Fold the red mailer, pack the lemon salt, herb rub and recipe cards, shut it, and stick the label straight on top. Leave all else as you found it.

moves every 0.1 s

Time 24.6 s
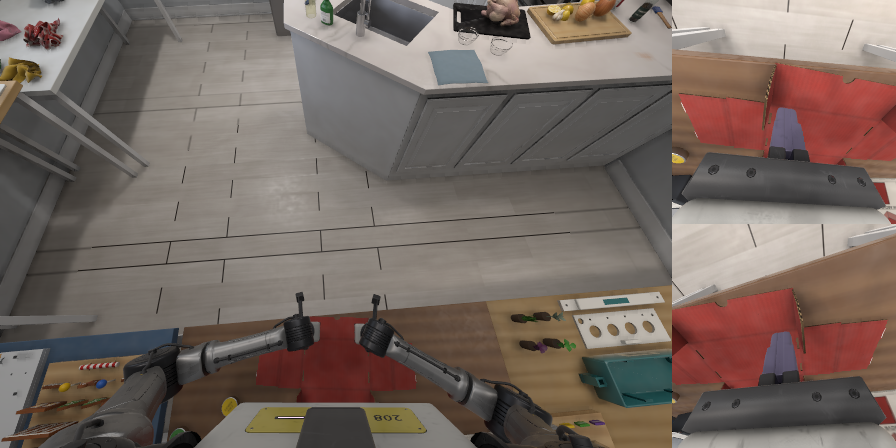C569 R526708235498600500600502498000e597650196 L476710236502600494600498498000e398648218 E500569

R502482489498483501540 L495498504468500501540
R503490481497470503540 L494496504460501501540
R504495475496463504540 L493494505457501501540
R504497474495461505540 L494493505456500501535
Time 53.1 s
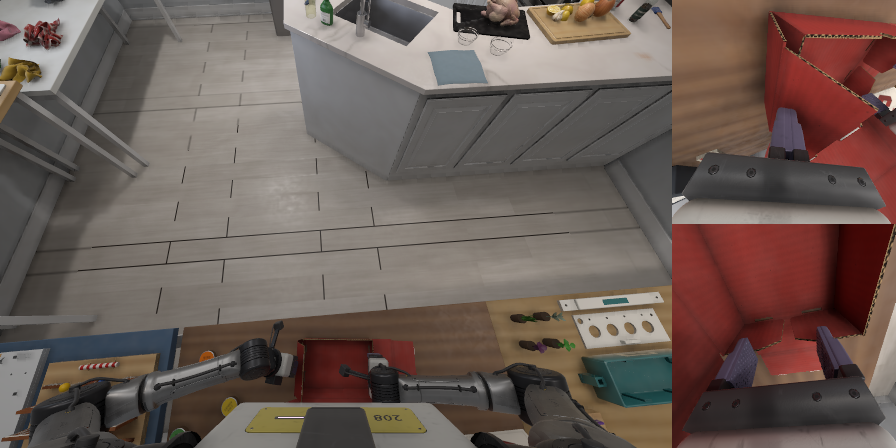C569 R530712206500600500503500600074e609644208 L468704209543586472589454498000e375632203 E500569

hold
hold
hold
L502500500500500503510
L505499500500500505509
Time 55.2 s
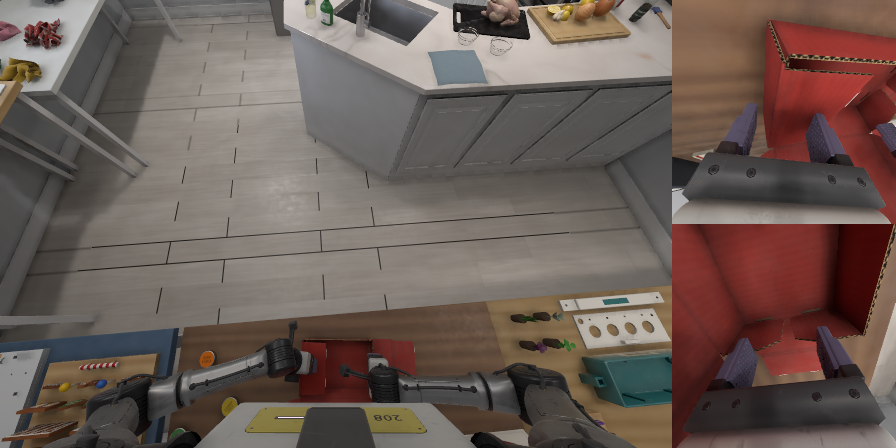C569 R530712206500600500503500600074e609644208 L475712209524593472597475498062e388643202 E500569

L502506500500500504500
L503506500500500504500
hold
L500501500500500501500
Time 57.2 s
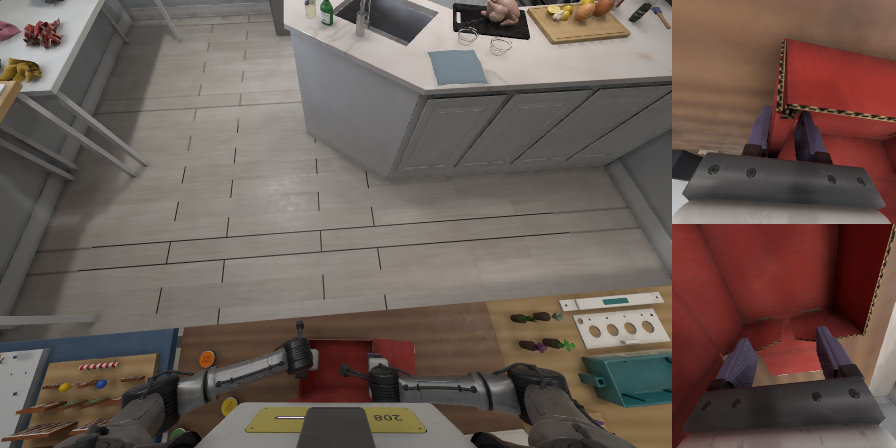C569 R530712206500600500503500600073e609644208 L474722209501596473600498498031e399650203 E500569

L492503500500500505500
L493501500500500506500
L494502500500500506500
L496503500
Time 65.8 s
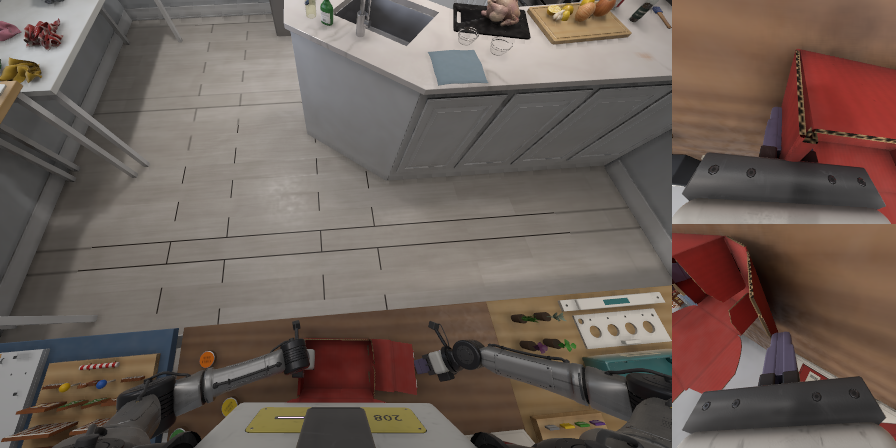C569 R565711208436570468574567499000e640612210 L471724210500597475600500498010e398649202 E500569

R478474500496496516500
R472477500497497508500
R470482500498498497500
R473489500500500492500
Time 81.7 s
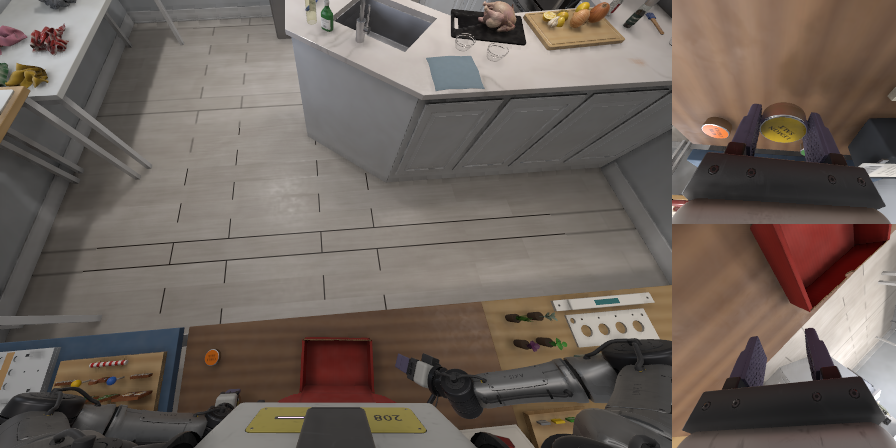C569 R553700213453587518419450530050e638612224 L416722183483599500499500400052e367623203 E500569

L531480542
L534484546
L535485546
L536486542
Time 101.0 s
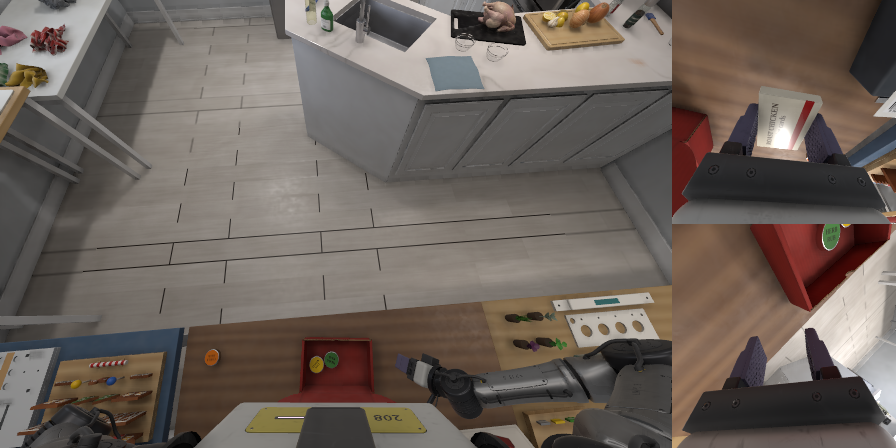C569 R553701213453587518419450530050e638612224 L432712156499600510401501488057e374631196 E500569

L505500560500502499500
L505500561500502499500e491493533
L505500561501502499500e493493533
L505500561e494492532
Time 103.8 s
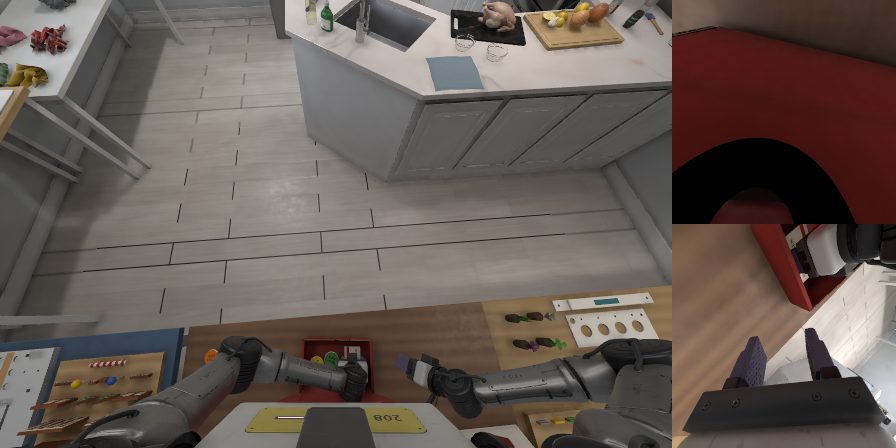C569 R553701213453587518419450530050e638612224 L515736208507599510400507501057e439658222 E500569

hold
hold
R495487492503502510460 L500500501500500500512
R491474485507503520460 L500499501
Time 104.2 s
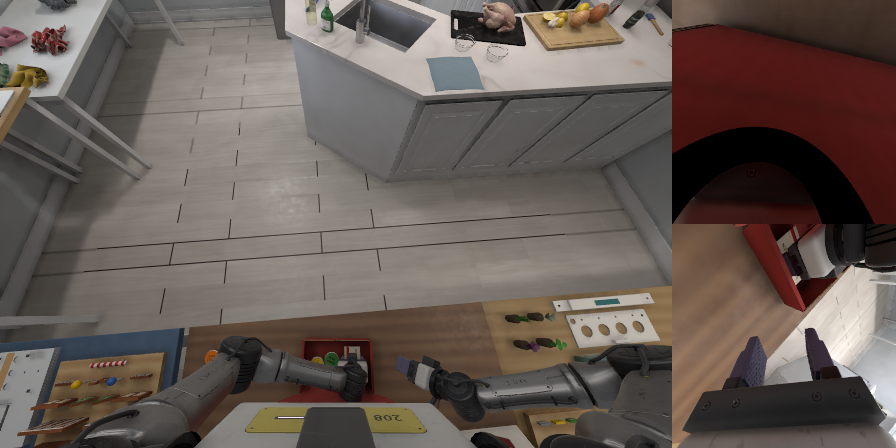C569 R551697212446582521424442530050e639612222 L515736208507599510400507501058e439658222 E500569

R491468479507504523460 L501492499
R491469481507504522500e510487465 L500485499
R490469482507504521460 L499482501
R488467479507503521465 L499477500
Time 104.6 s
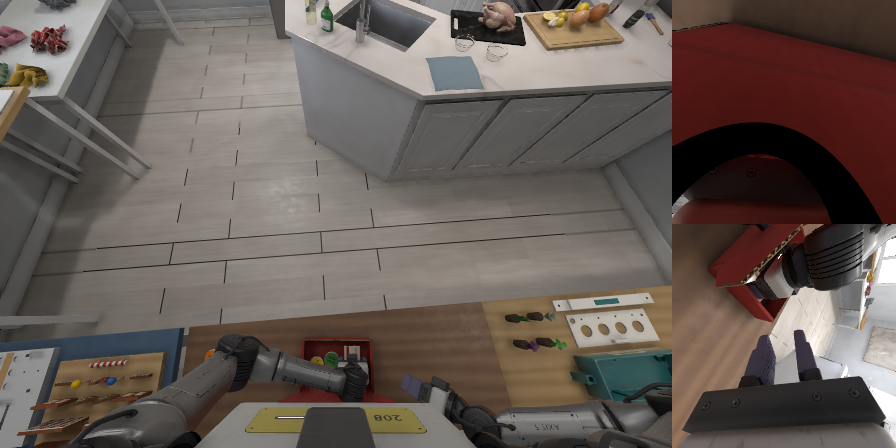C569 R548685204426559532447420526022e643606208 L515730208507599510400507501069e437658223 E500569

R480460476507503520500 L501461500
R472455473505502517500 L496450501499498499500
R464454472503501510500 L484453501497493497500
R459459475 L469464501494487495500
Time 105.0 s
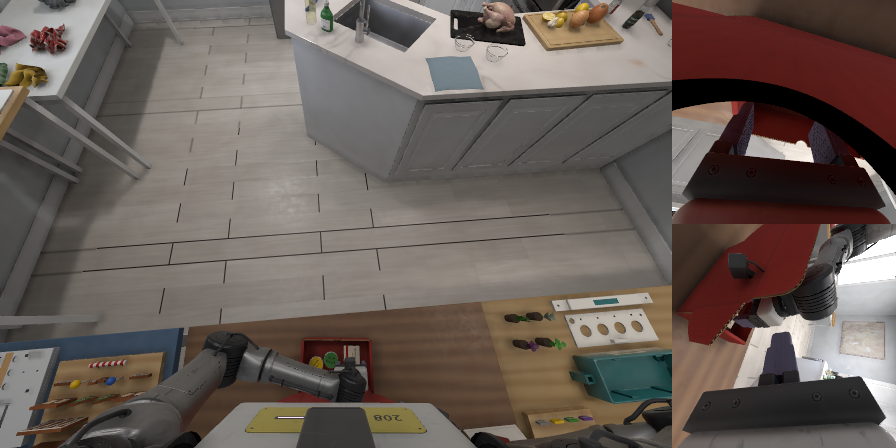C569 R536667193417542537464410522000e642608202 L511711208510599508401510495069e430657225 E500569

R453469480 L455476502490480493500
R453480486e476537484 L446484503488476491500
R460491493 L442487503488474490500
R473500497 L442486503488473490500
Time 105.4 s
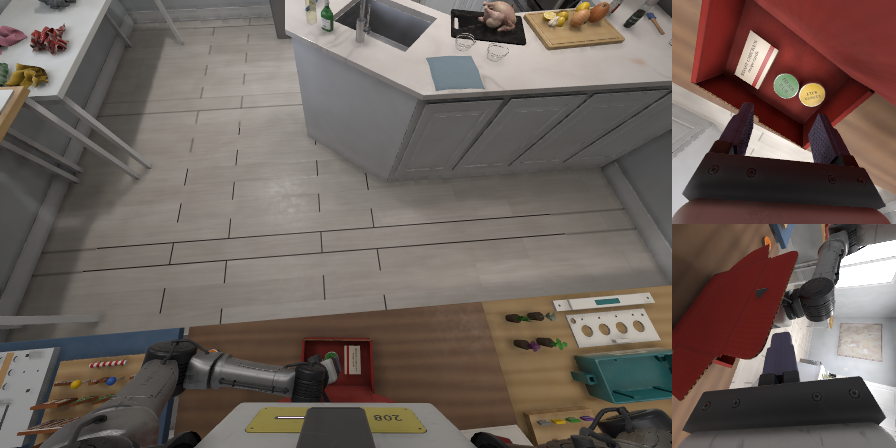C569 R518659188417542537464409522000e634621196 L489703209522598497410518460069e403650221 E500569

R487508499 L444486503487473490500
R497511501499500500500 L444486503487473490467
R500508510498500501500 L445485501487473490500
R501504519496500502500 L451483494486472489500
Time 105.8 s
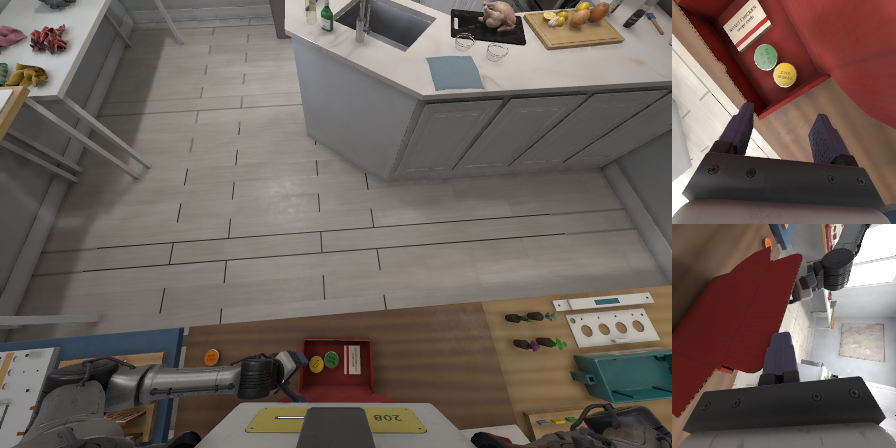C569 R516662190417542536465409524000e631624196 L466697210538592490436518425066e374631214 E500569

R501505526492500503500 L463480479485468488500
R501507526490500504500 L473477465484465487500
R501509522490500504500 L481477458484465487500e474456466
R501511518491500504500 L485478459485468487500e482462471
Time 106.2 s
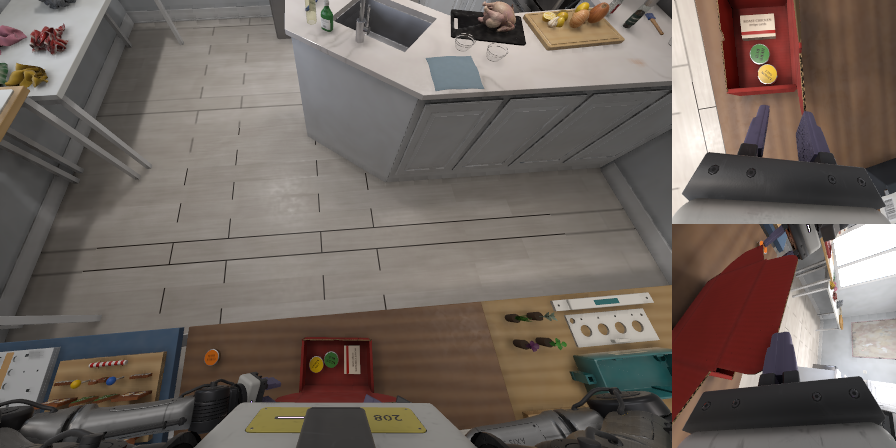C569 R517664200414540531471411535000e633623202 L456688196558581494482506402036e359611201 E500569

R501515515491500503500 L495487470489477490500e492479478
R501520513491500503500 L504498482493488495500
R501525511491500502500 L508503494497495498500
R501528509492500501500
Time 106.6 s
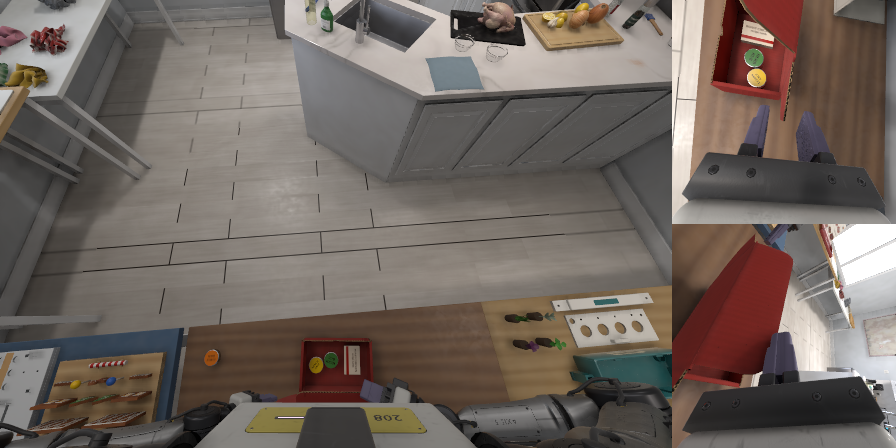C569 R517671206412539526476415546000e633623206 L457687190564576498499498400036e358607194 E500569

R501526506494500501500e495507507
R501524504495500501500
R501519502497500501500
R501513500
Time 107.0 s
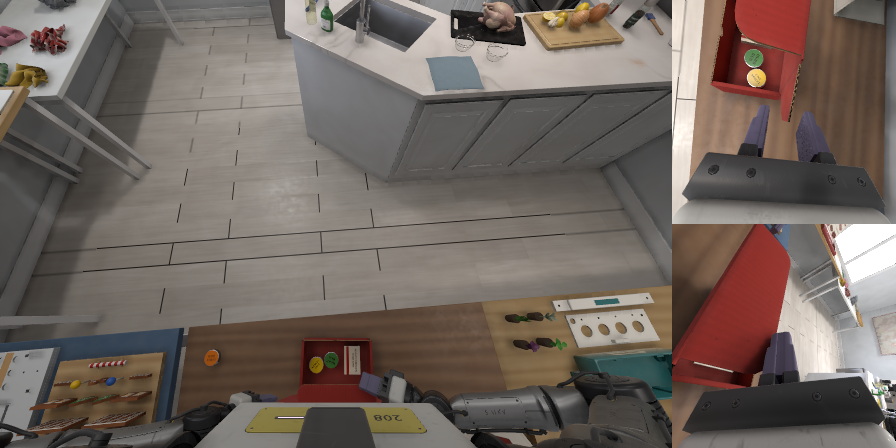C569 R517679208411538524479417551000e631625208 L457686190564577498499498400036e358607194 E500569

R500497497502499498500
R500479496506499496500
R501469491510500495500
R501469487512501494500
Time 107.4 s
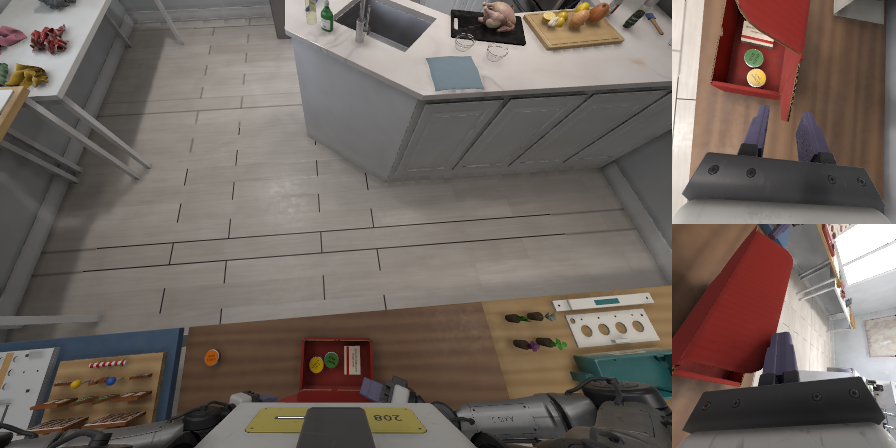C569 R517671205413540528474413543000e632624206 L456686190564577498499498400036e358607194 E500569

R500471486513500494500
R500474486513500494500
R509488489509500496500e505492494
R521503491e511484498
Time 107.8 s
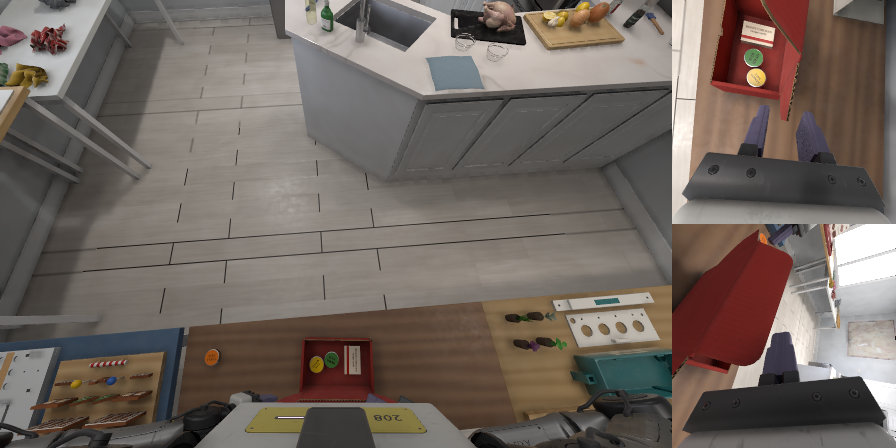C569 R519663200416542534467410529000e634621202 L456686190564577497499498400036e358607194 E500569

R535515492e517474500
R544521489500499499500e519470501
R547524487500495493500
R545526487500491485500
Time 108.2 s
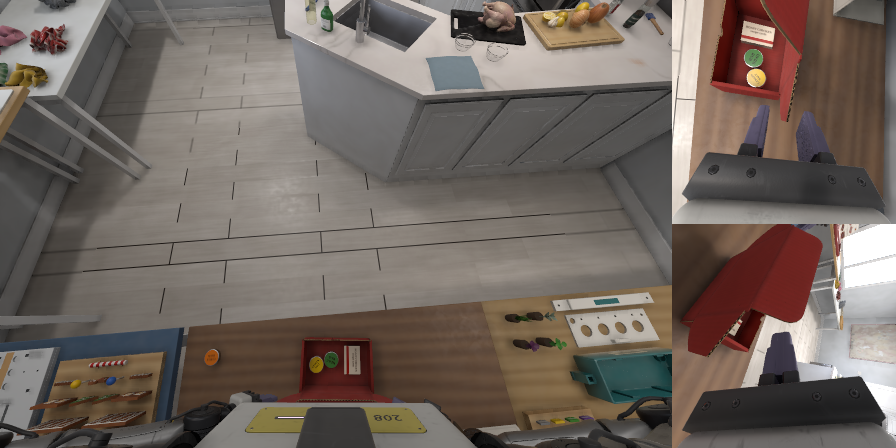C569 R537672195417547530460412528000e641610202 L457686190564577498499498400036e358607194 E500569

R537524488499488480500
R529522489498487478500
R521518491494490479500e504492509
R513514493485502486500e500500511
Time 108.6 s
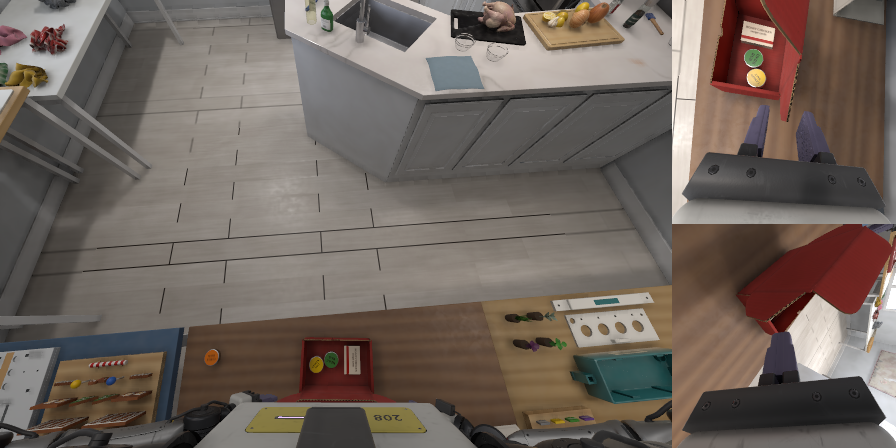C569 R548680191431571515433430525000e645602204 L457686190564577498499498400036e358607194 E500569

R505511496476515493536e498505507
R498509497470525498500
R495507497468530500500
R493505498467532501500
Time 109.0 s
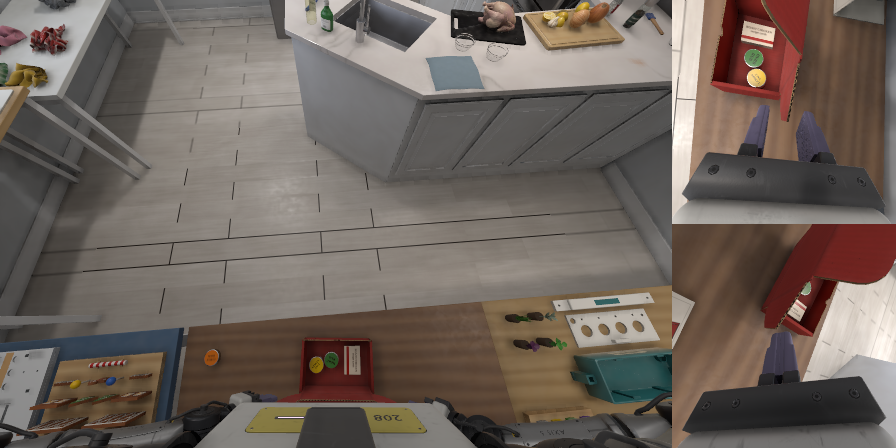C569 R548684189437577507450453573003e644604205 L457686190564577498499498400036e358607194 E500569

R493505498467533502500
R493505499468532502500
R494505498470530502500
R495504499477524501500
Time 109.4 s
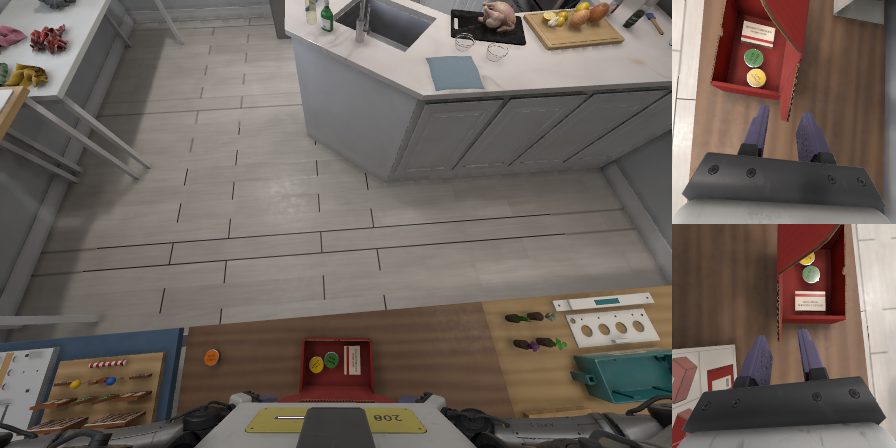C569 R545686189436577501491491599036e643607203 L456686190564577498499498400036e358607194 E500569

R497503499484516501500
R498502499
R500501500498502500500
R500500500
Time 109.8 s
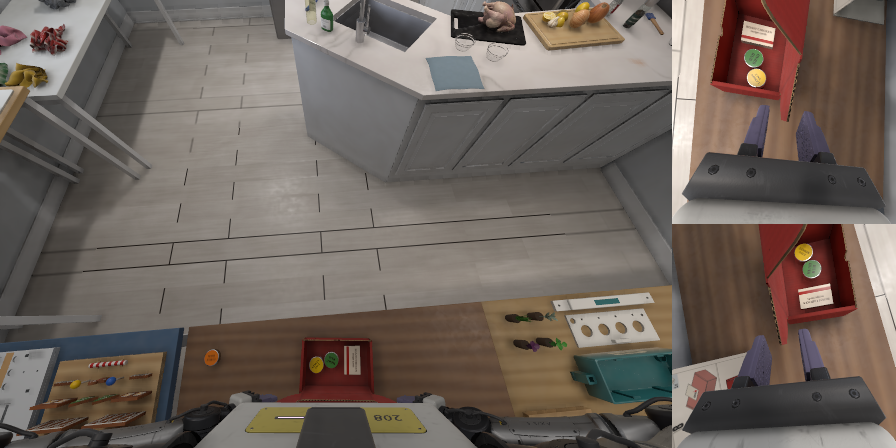C569 R544686189436577500501502600036e642608202 L456686190564577498499498400036e358607194 E500569

hold
R498502500 L502502500
R491511500 L509511500
R485519499500500500464 L517519499500500500464
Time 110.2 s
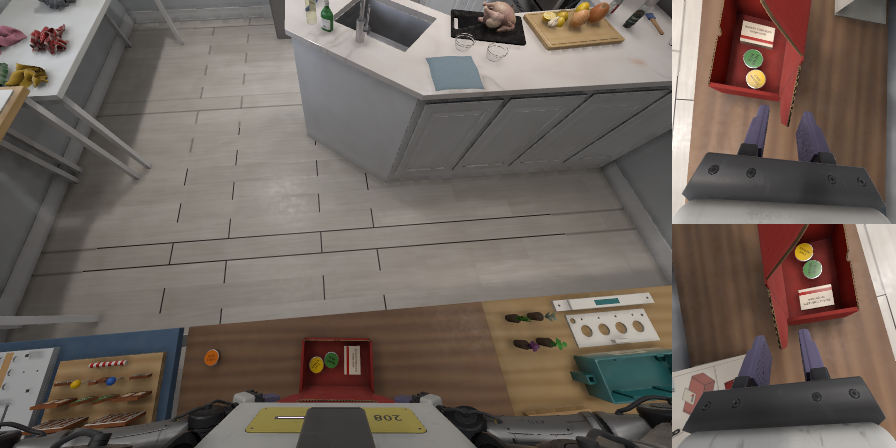C569 R542689189436577500501501600036e641610202 L459689190564577498499498400036e359609194 E500569

R483520499 L519521499
R486516499 L514517500
R492509500e492511504 L507509501
R497504501500497500500 L502503501500503500500
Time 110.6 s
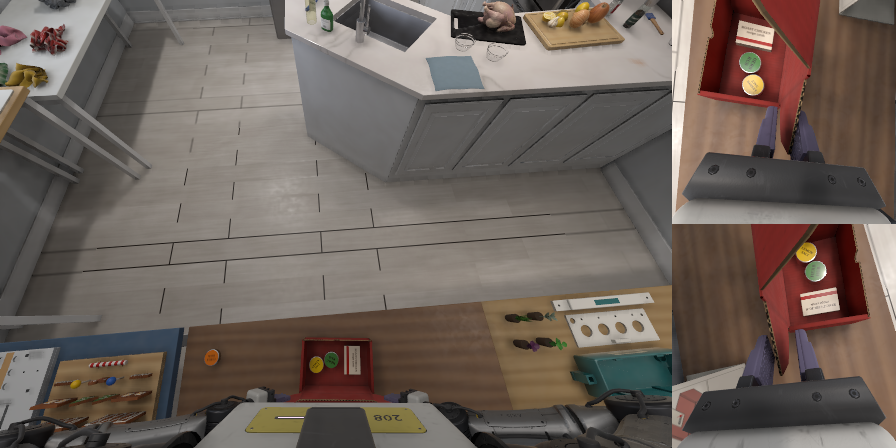C569 R537695188436576500501501600025e636618202 L464695190564577497498498400015e364618193 E500569

R499501504500488500500 L501500503500512500500e500504521
R499500508500478500500e496504542 L501501508500522500500e500508538
R497500513500469501500e491505556 L502500512500531500500e504511547
R496500511500464501500e483506565 L504500512500536500500e509513547
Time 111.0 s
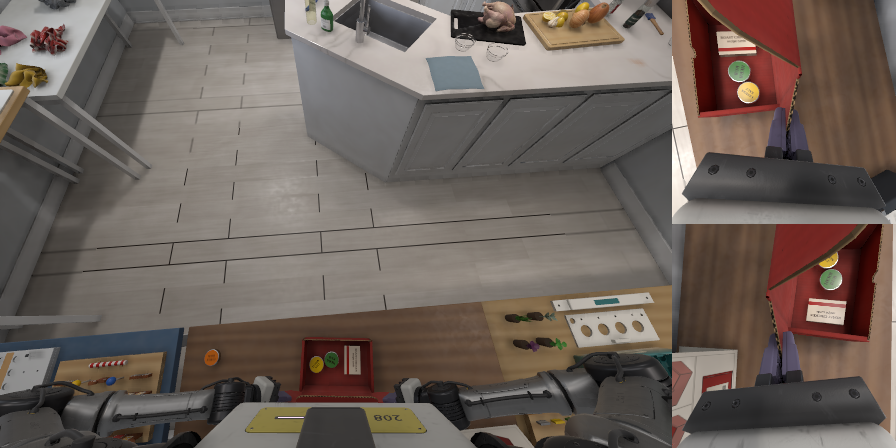C569 R536695192439576478468502595003e634620218 L465695193560576476465498406002e365620206 E500569

R494500511500460501500e474508571 L506500511500540500500e516518542
R491500512500455501500e462510574 L509501511500545499500e525524546
R489500512500451500500e454512568 L511501511500549499500e535528553
R489500510501454501500e453514551 L512500510500546500500
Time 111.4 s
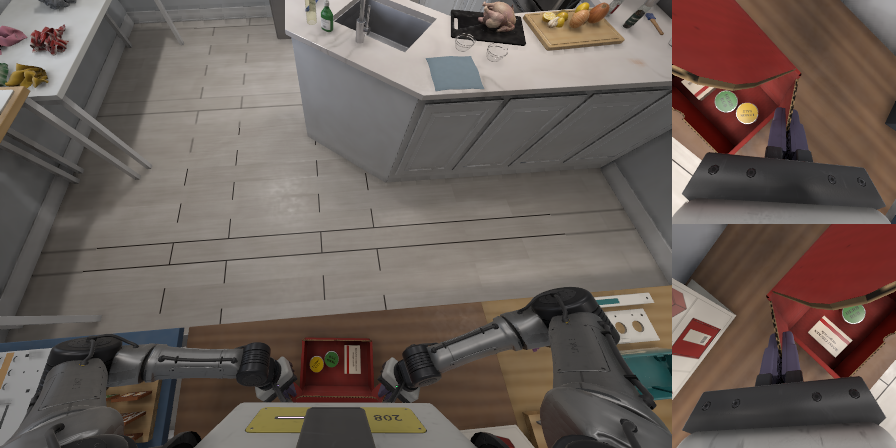C569 R533695197464576446417501556002e620624247 L468695197535576445416500446002e374629225 E500569

R490500505500461501500e460515531 L511500506500539500500
R493500501500475500500e472511517 L508500501499525500500
hold
R502500498500511500500 L496500498500489500500
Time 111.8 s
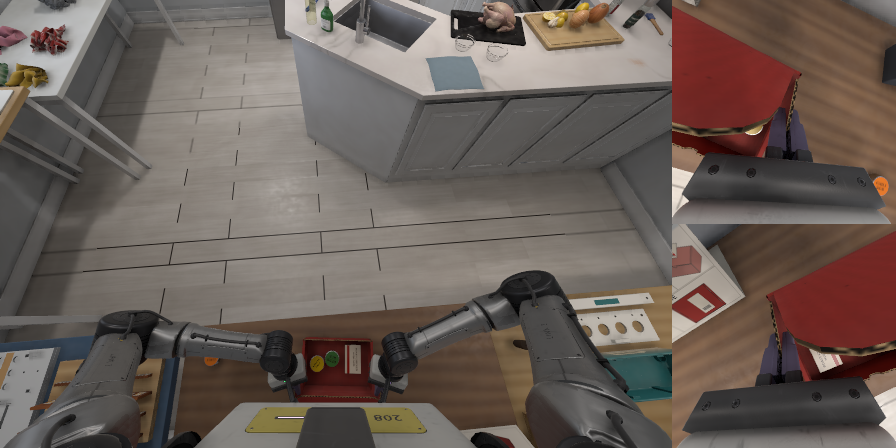C569 R531695197480576438405501531002e608628256 L471695198518576437404500472002e386635237 E500569

R507500496500528500500 L492500496500472500500
R510500492500538500500 L490500492500463501500
R509500492500537500528 L491500492500463501528
R506500494500526500500 L493500494499473500500
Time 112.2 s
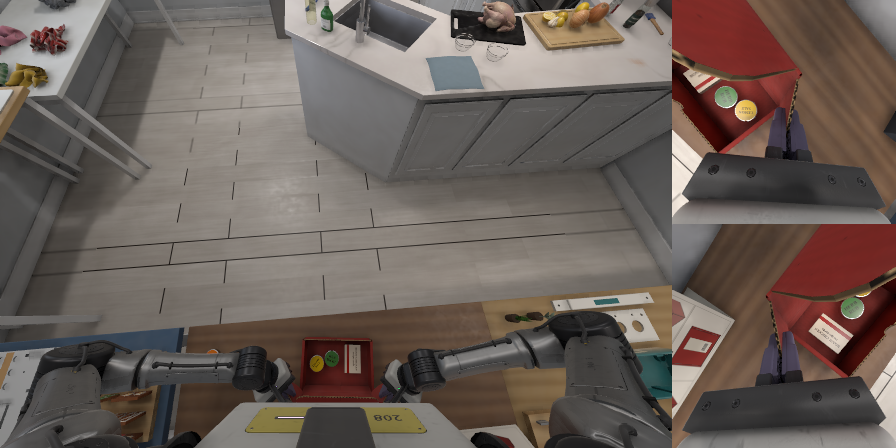C569 R535695195453576455432501573002e626624236 L467695196546576454430499429002e372628222 E500569

R504499498500514500500 L495499498499485500500
R505494504500506500500 L494494502
R508488506 L493488506500499500500
R511483509 L490484510
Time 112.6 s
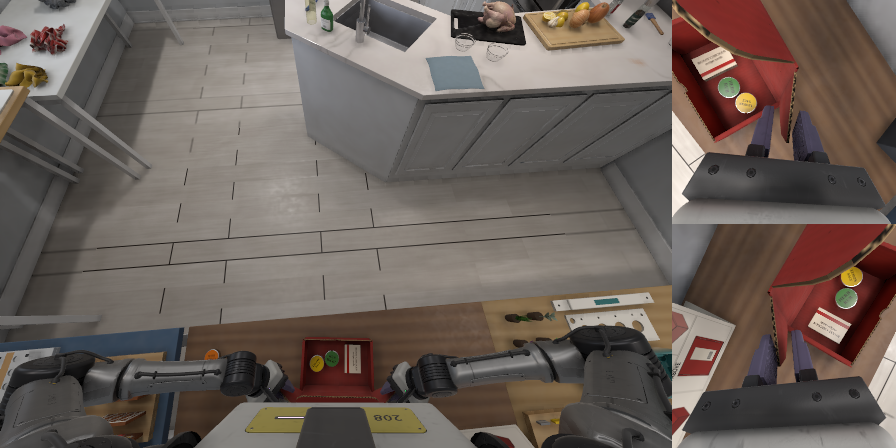C569 R537692196449576459438501579026e631620229 L464692197549576458436499423030e368623218 E500569

R513482509504498500500 L488483510504502499500
R512486504517492502500 L488486505517507498500
R509492498530487504540 L490492499530512496540
R506497494537485504540 L493496493536515495540
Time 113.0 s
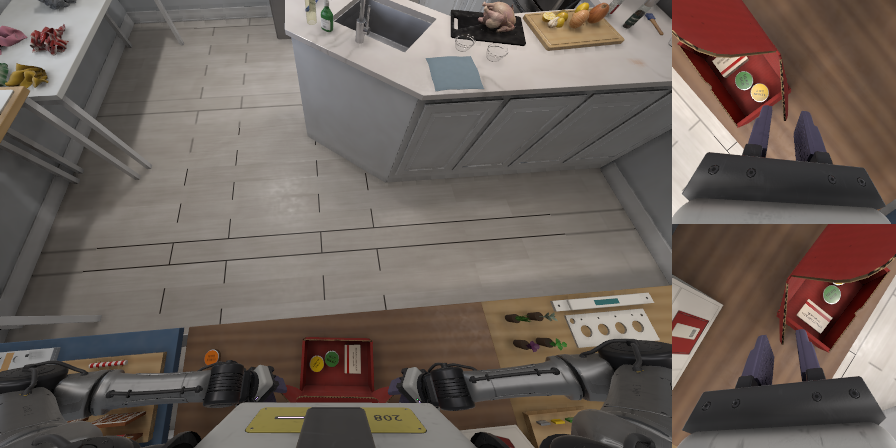C569 R542687197451584476429478567030e637614224 L459687199548584475428522435030e363617215 E500569

R505499494539485504540 L495499493539516495540
R504499494539485504540 L496499494539515495540
R503498492537485504540 L497498493537515495540
R503498493537485504540 L497498493536515496540
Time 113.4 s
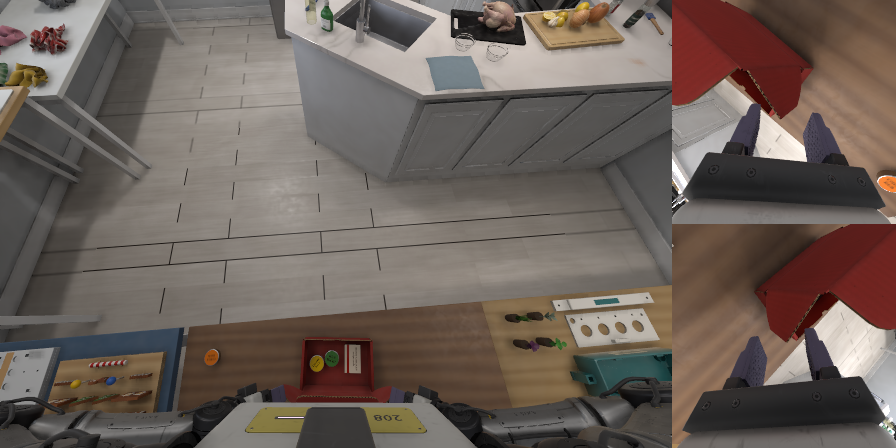C569 R543686195448584511421447529054e639613209 L458686196553584509420553473059e360613202 E500569

R503498494535486504540 L498498494535514496540
R502497493533487504536e499500481 L498497493534513495500
R499497494533487504500e497505486 L500497494534513495500e502495473
R493499496535486504500e492512489 L506498495535514496500e507502475
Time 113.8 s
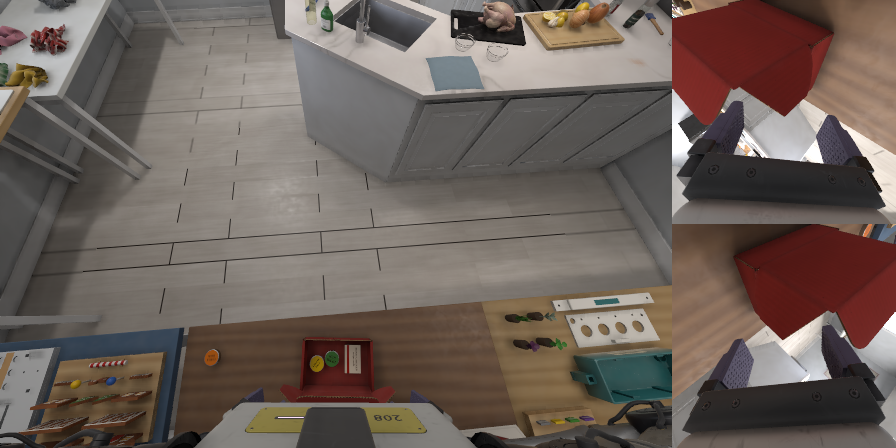C569 R544685193439569538422439485090e639613200 L457685194563569536423561517094e360610191 E500569

R488500497537485504500e488518491 L513500497536515496500e511511483
R486500499533487504500 L515500499532513496500
R486500500525490503500 L513501501525510496500
R490500501514494502500 L509500500515506497500
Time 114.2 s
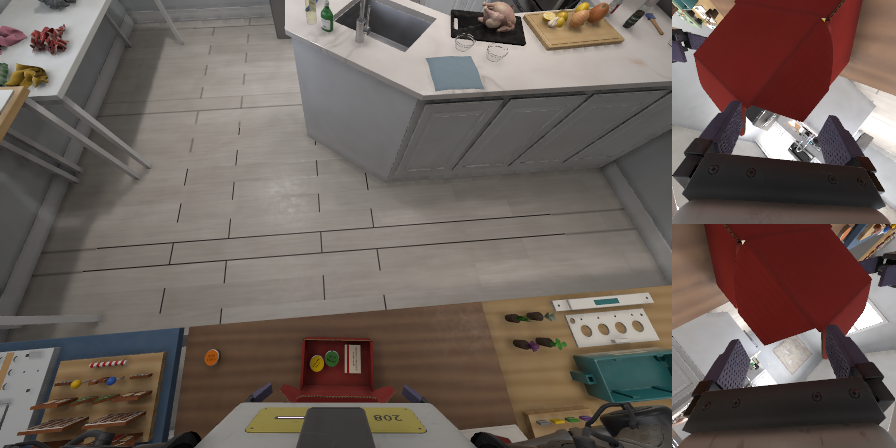C569 R538686192428547552430450448094e635620197 L463686193573547549432550553094e364615186 E500569

R495500501506497501500 L505500500506503499500
hold
R500500500
hold
R495500500499500500500 L505500501
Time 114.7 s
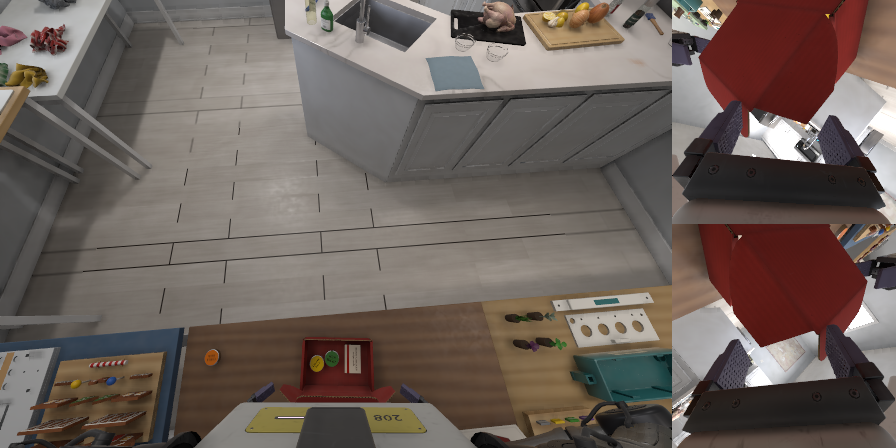C569 R538686192427545552431451446094e634621198 L463686193574546549433549555094e365617186 E500569

R488501502498501500500 L513500503499500500500
R484501503497501500500 L517500504497500500500
R485501505496500500500 L515501504496500500500
R486500505495500500500 L514501505495500500500
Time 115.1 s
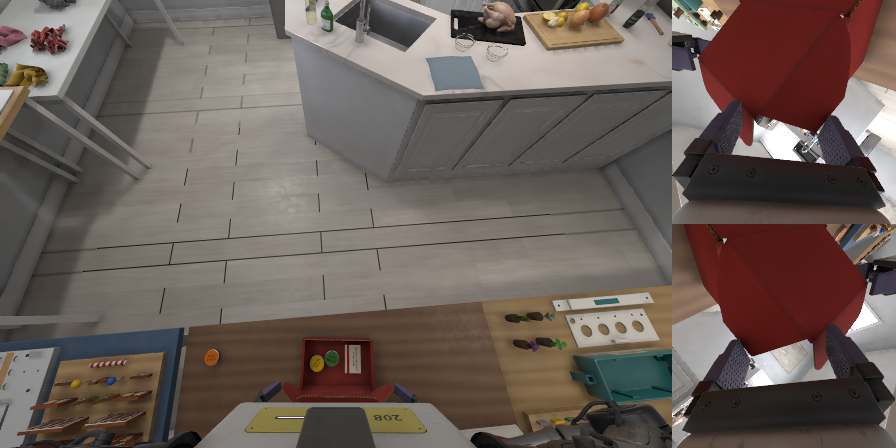C569 R532686193428547550431449449094e631624197 L469686195574548548433551554094e368619184 E500569

R485500506495500500500 L515501505495500500500
R484501506495500500500 L516501505495501500500
R484502506495499500500 L516501505495501500500
R483502508493500500500 L517502508493500500500
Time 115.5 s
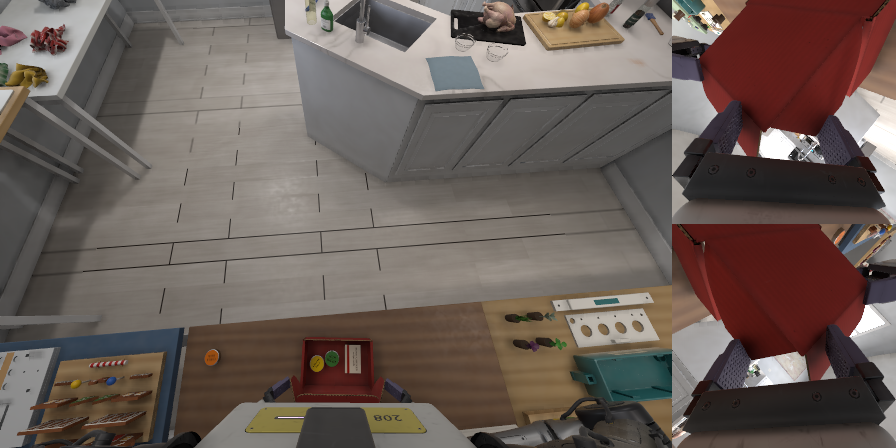C569 R526687196428551547431446452094e629627197 L475687197574551544433554550094e370623183 E500569

R483502511490501499500 L518503511490499501500
R486504515487502497500e493509513 L515504515487498503500
R489505519483503496500 L512506519483497505500
R493508521481503494500 L508508521480496507500
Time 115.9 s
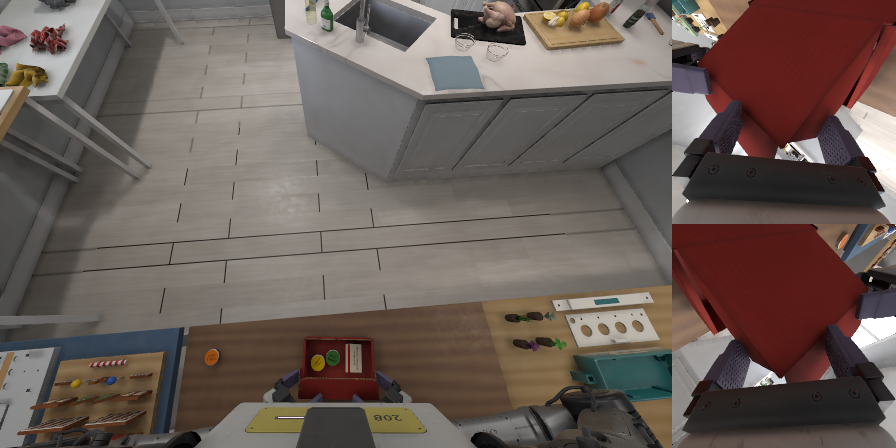C569 R520688202431561539427441465094e626630202 L481688202571561536429560537094e374628187 E500569

R495509521479503493500 L506510521479496509500
R496511521478503492500 L504512520478498509500
R497513520478502492500 L502514519478499508500
R498514518479501495500 L502515518479499506500
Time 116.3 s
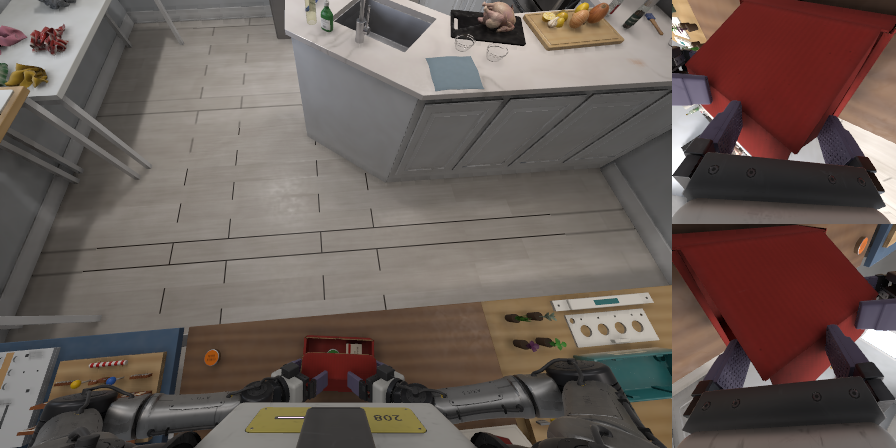C569 R519692210440577520420441487094e624633215 L483692211562577518421560516094e376633203 E500569

R499515515481500498500 L501516515481500504500
R499515513484500499500 L501516513483500502500
R499515512485500500500 L500516511485500501500
R501515511485500500500 L498516510485500501500
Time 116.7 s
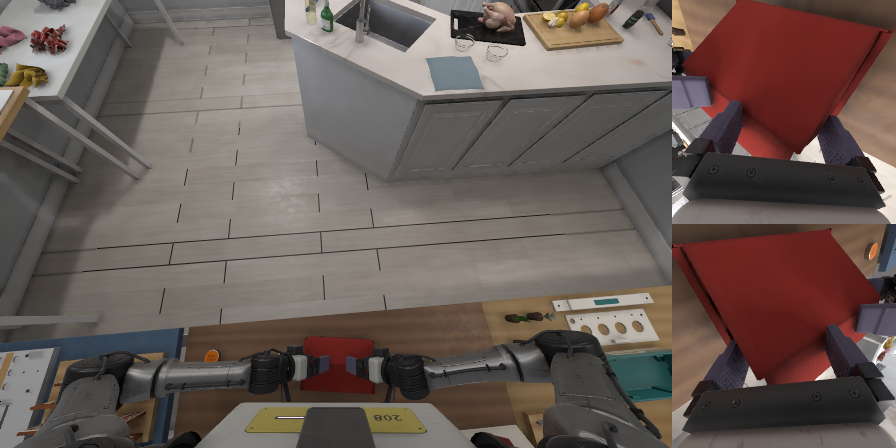C569 R519698216441581500419441502094e621632228 L484698217559581498419559501094e379635217 E500569

R503515510485500500500 L496516509485500501500
R505515509486500500500 L494516509486500501500
R506514507488500500500 L493515507487500501500
R505510505492500500500 L495511505491500501500
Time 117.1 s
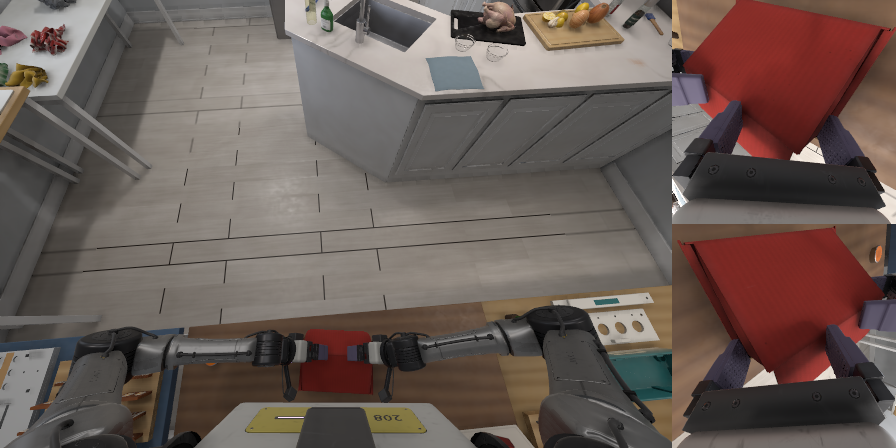C569 R520704219441579484419442513094e619629240 L482704220559579482419558489094e380634229 E500569

R503505502496500500500
hold
hold
L498491498
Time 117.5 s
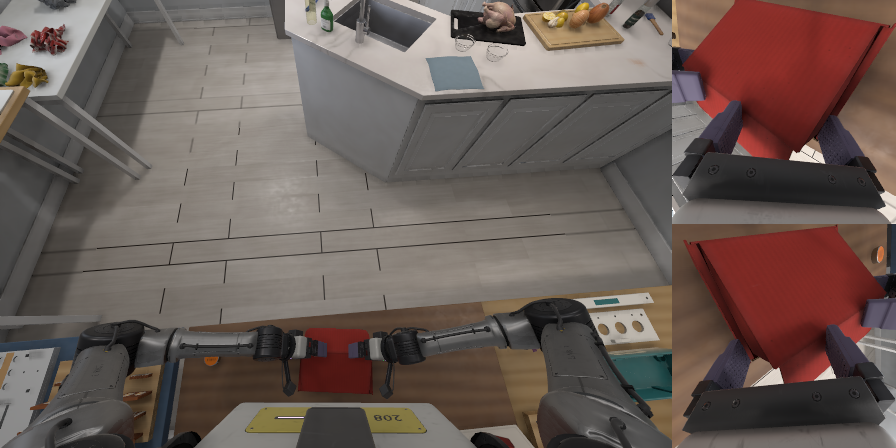C569 R521705220441578481420443515094e618629242 L481705221559578479419557487094e381633232 E500569

L496483495502500500500
L498488484508500500500
L501500471514500500500
L504509465516500500500
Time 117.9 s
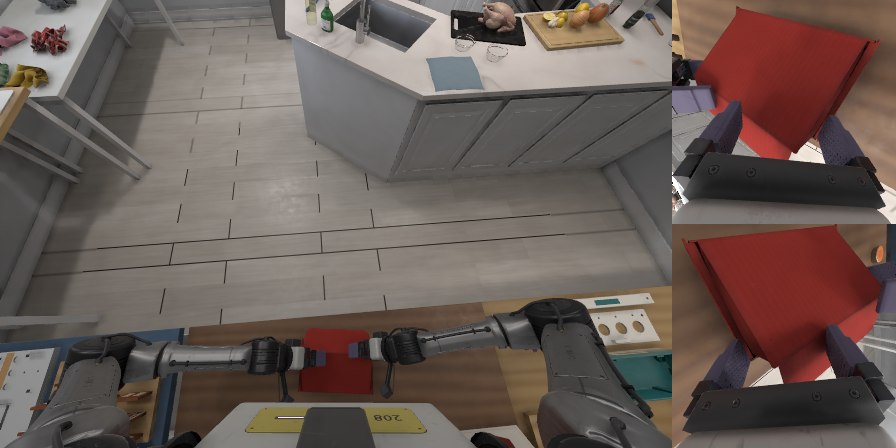C569 R521705220441578482420442515094e618629242 L481702215558580487419558493094e378634222 E500569

L504515469515500500500
L505518482510500500500
L504518492
L503516500
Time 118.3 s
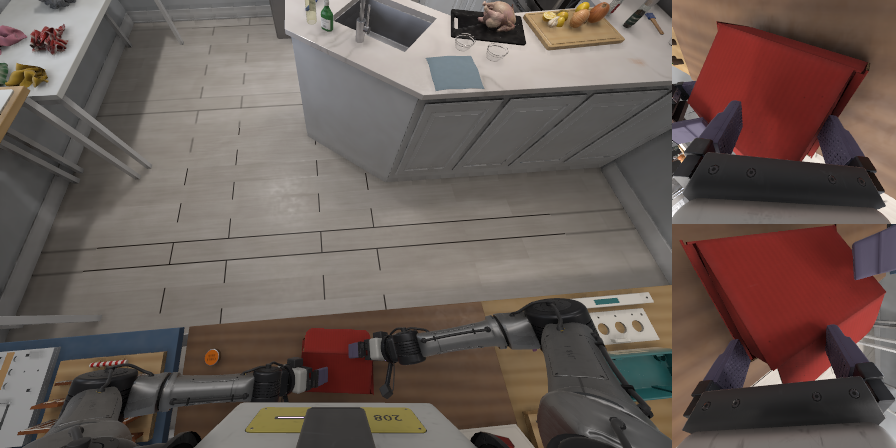C569 R521705220441578482420443515094e618628242 L482708206558581499419558502094e381637209 E500569

L503514501
L501508500
hold
L501505500
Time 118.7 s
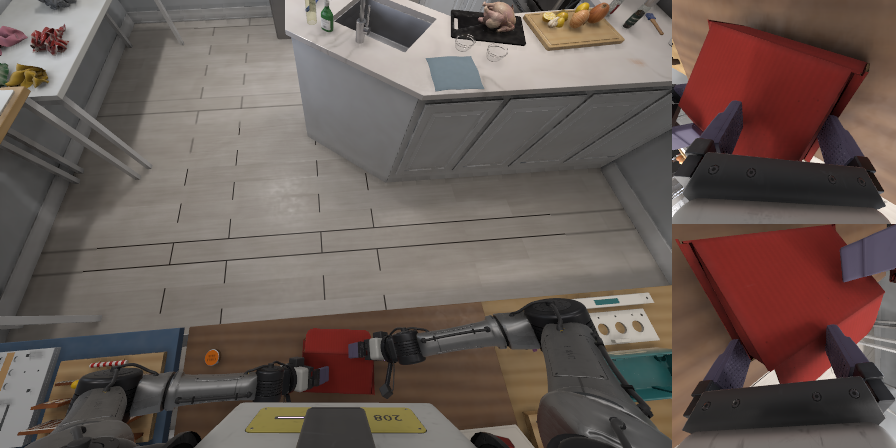C569 R521705220441578482420442515094e618629242 L483711206558582499418558502093e382639209 E500569

hold
R501498500
R504487500
R507474502500502499500
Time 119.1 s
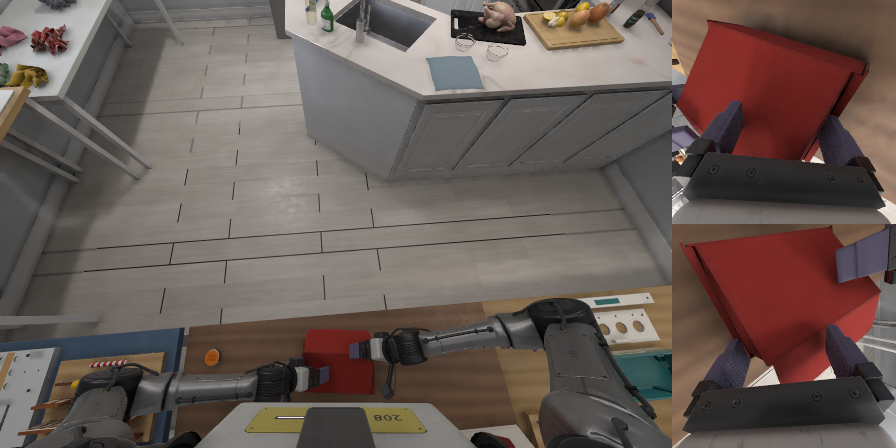C569 R522702220441578482420443515094e619628242 L483711206558582499418558502093e382639209 E500569

R505470514500512497500
R500474528500524495500
R494482540500535492500
R490489548501543490500
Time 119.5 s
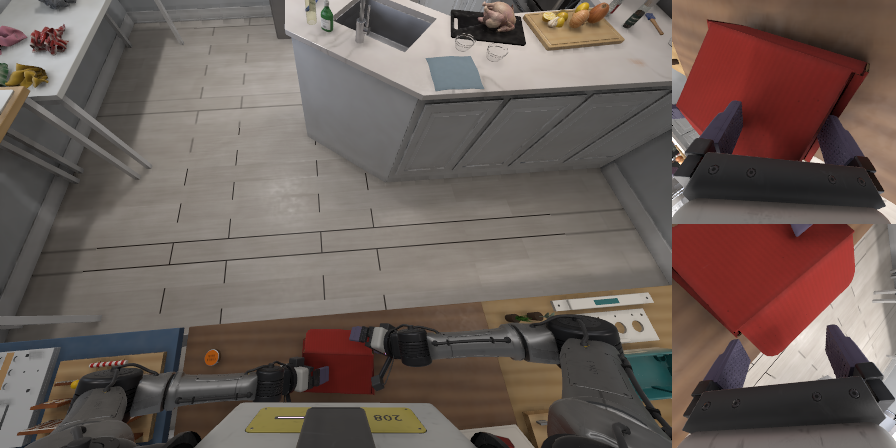C569 R521692233445584503426450545094e624626234 L483711206558582499418558502093e382639209 E500569

R487493550501546490500
R484496547501547490500e465537485
R474502537501548489500e446546486
R464508526501548489500
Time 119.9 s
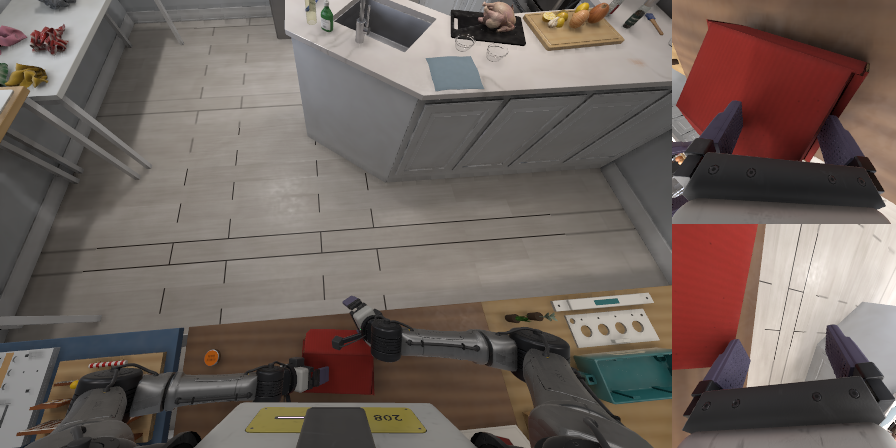C569 R513692250472590533463458583094e611641227 L483711206557582499418557502094e382639209 E500569

R459512516501546490500
R463514512501542490500
R476516504501527493500
R489519497501512497500
